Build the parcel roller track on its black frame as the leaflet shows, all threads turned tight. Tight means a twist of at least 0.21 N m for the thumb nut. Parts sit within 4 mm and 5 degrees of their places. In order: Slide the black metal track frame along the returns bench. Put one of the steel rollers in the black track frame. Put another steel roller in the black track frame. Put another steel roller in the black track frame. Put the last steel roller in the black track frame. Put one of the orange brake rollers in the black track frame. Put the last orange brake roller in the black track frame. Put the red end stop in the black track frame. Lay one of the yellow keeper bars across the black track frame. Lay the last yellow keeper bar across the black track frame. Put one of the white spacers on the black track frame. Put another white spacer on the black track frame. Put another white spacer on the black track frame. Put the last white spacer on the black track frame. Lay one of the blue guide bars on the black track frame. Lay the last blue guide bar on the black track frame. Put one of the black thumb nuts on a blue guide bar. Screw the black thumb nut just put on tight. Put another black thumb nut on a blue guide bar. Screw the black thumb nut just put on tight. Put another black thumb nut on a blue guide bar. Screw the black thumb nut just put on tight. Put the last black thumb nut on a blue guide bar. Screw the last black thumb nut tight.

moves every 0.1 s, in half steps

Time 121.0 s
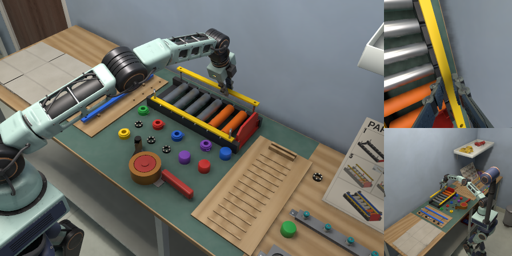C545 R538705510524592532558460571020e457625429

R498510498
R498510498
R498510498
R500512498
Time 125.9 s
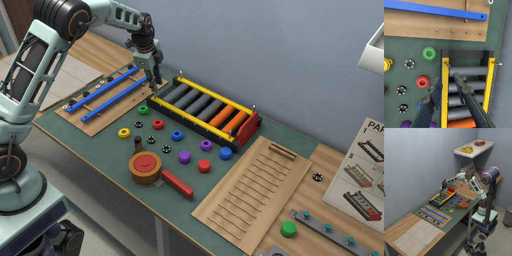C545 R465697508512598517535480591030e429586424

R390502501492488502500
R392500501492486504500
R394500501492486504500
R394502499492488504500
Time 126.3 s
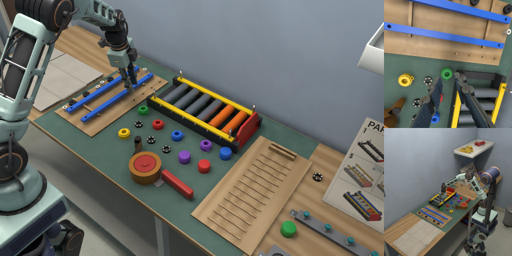C545 R442697508509599512526486595030e421582426

R390502499492488504500
R390506501492486504500
R396512503494486504500
R398522501494486504500
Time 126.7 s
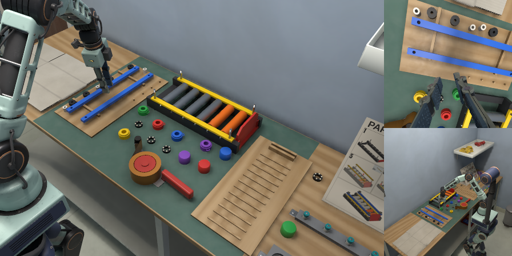C545 R418699508506599508516491598030e413580429

R398528501494488504500e481512527
R398534501492488504500
R398536501492486504500
R398536501494486504500
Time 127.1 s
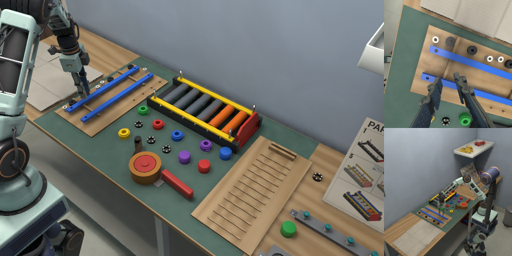C545 R396707508503600503507497600030e407583436

R400536501496488506500
R408532501496488506500
R418528500496488504500
R438522500496492502500
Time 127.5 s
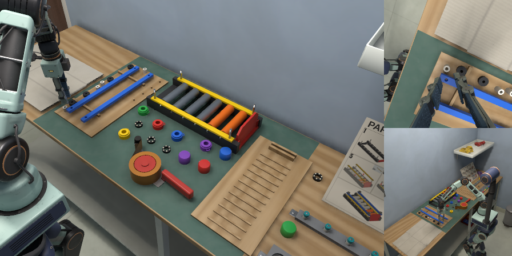C545 R376713508500600500498500600030e401588443

R462514501498496502500
R482506501
hold
hold
hold
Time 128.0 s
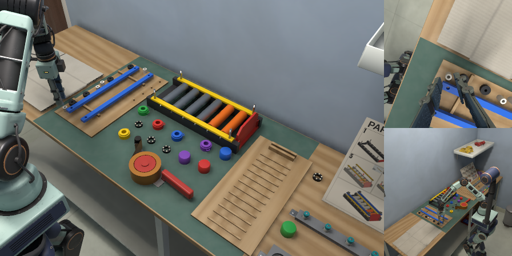C545 R373715509499600499497501600030e399589445

R500508500
R500518500500498500500
R498530500
R498536500e505520518
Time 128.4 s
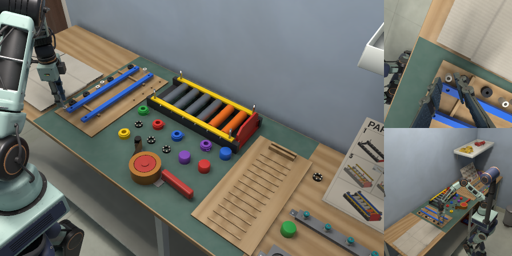C545 R373718509499600499496501600030e399591447

R498536500
R500530500
R500520500
R500512500
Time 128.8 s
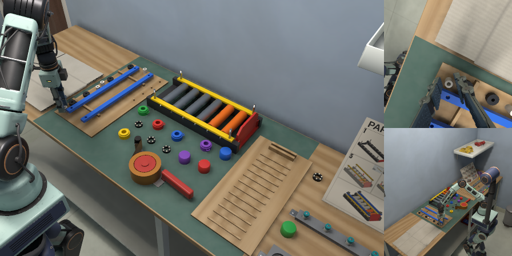C545 R373725509499600499496501600030e399595450

hold
R500502498
R500500500500500500470
hold
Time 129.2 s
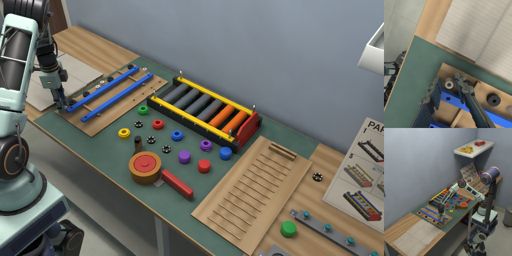C545 R373725508499600499496501600029e399595450

hold
hold
hold
hold
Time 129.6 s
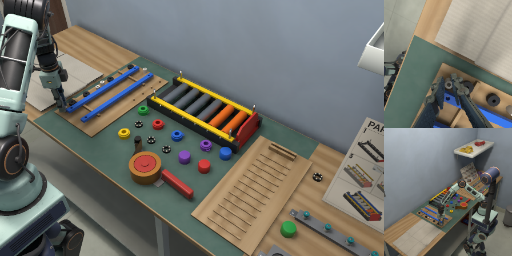C545 R373725509499600499496501600017e399595450

hold
hold
R500492500
R502480498
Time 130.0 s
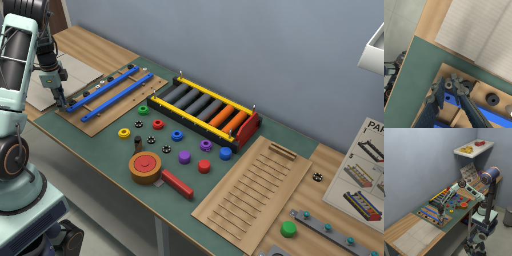C545 R373724509499600499496501600016e399595450

R508460496
R518442493
R534426489
R548418485
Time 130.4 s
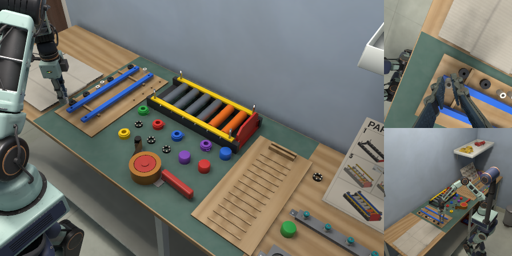C545 R378711507499600500496500600016e401588443

R555414482500500500500e526456441
R559416480e524460441
R567428480e520466443
R573442478e518474447
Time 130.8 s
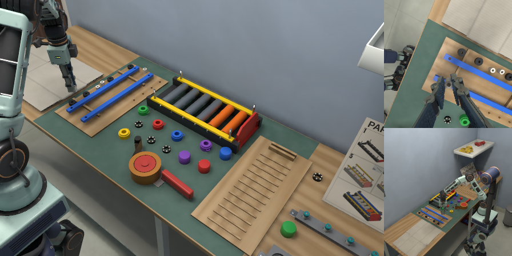C545 R392693502499600501496499600016e406578429

R585462473e523480453
R595482469500500500500
R601494469
R603498469
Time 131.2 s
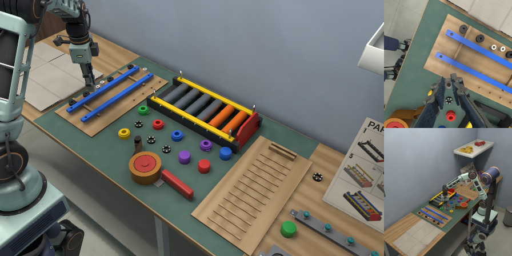C545 R413689496498600501496499600016e411575420

R603502467
R603502467
R603500469e533502475
R605500467e537506477
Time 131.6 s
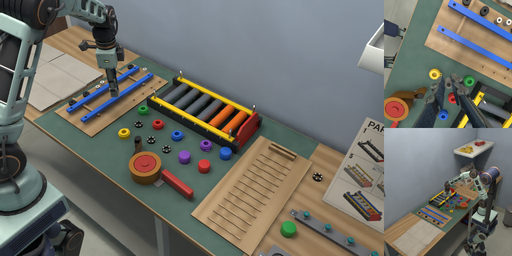C545 R435690489498600501496499600016e417575414

R607502467
R603500469502500498500
R601500469
R603500469
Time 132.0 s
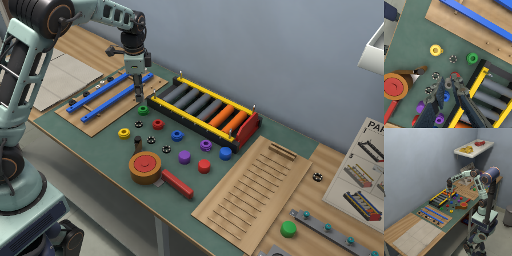C545 R458690482499600502496497600016e425577410

R603500467
R603500467e545522483
R605500467
R605502467502500500500
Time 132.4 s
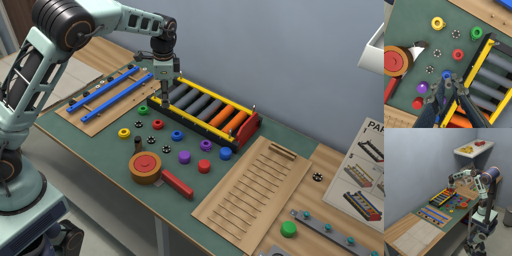C545 R481690474498600503496497600016e435582407

R601504469
R601506469
R603508469
R605508467
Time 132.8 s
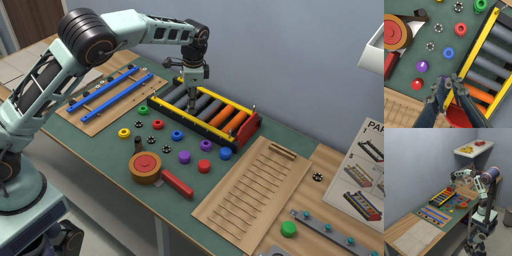C545 R503691467498600504496496600016e445590406

R601508467
R603508469
R599510471e550566498
R589514473e546568501
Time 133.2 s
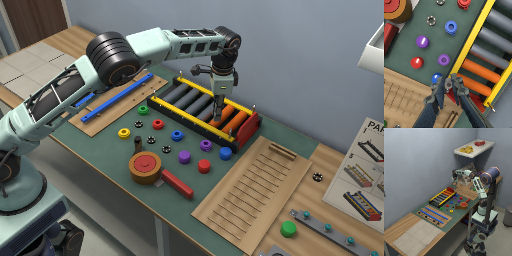C545 R525693460498600504496496600016e456603406

R569520478502502498500e534556505
R546524487
R522520495
R508514500
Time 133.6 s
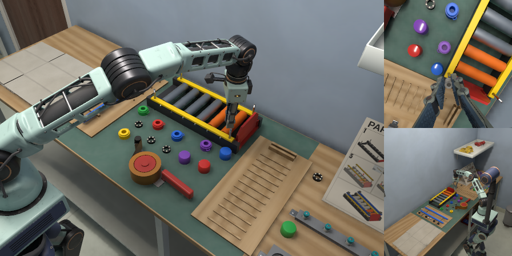C545 R534698458499600505496495600016e462613407

R502508500
hold
hold
hold
R500500502
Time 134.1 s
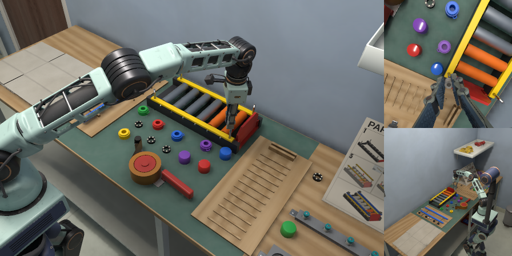C545 R534698458499600505496495600016e462613407

R502504504
R502510504
R500514502
R500516500
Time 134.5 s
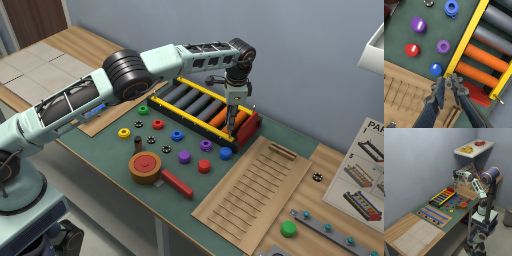C545 R534701458499600505496495600016e462614408

R500518500
R500518498
R500518498
R500518498
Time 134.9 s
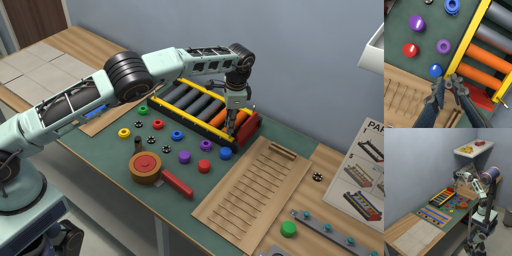C545 R534705458499600505496495600016e463615407

R500516498
R500510498
hold
hold
hold
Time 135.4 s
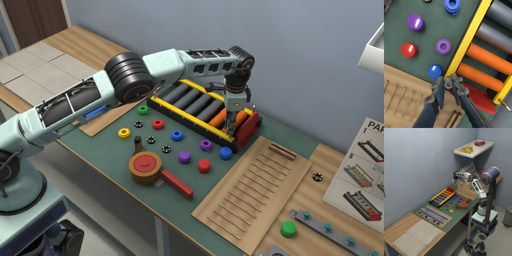C545 R534706458499600505496495600016e463616407

R500508500498500500500
R500516502494500500500
R500524502494500500500
R500526502494500500500
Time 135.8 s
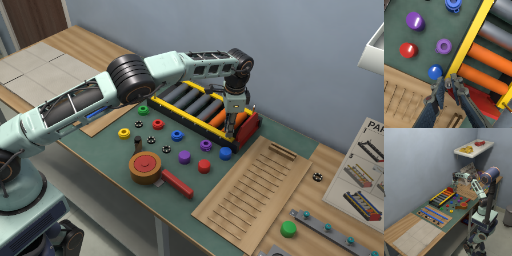C545 R534710458499600502496498600016e464619409

R500518502
R500514502
R500510500
R500506500500500500512
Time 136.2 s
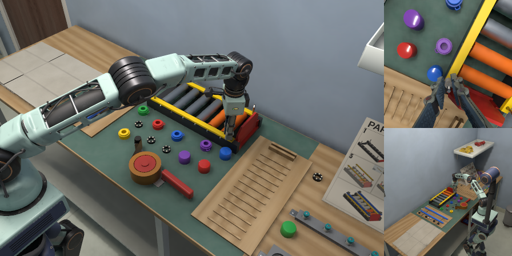C545 R534713458499600500496500600017e464621411

R500502500
hold
hold
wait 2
R500490500
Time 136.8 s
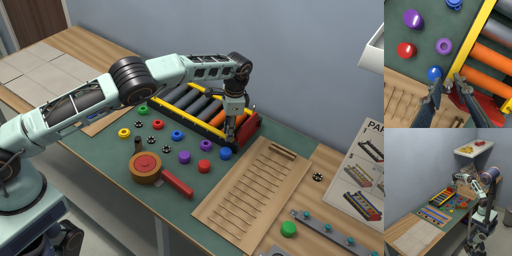C545 R534713458499600500496500600028e464621411

R500480500
R496464500
R486456502500500500496
R466458505500502500500
